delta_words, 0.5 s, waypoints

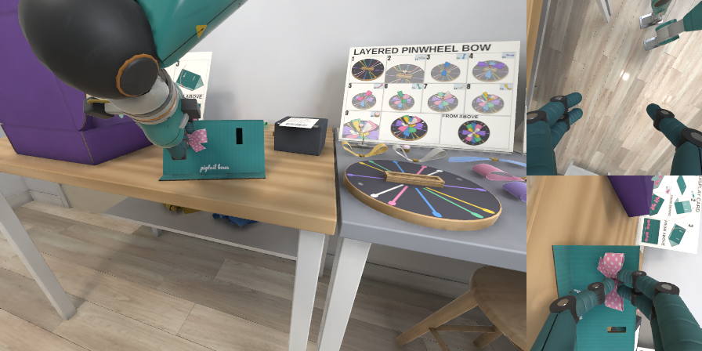R -146 90 365, -15 48 86, -8 -88 48, 2, tips 0 -8 144, 12 12 146, -12 11 146. L -321 34 81, 0 100 7, 8 7 -99, 85, tips 0 52 145, 12 -50 146, -12 -50 147. Base. Head -24 25. Camera 171, 0 43 90, 100 0 0

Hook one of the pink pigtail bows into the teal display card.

R up 1 away 2 tipnear 4 close 2t500504498i500499499m500498500 L right 0 open 1t500500500i500500500m500500500 B500500500
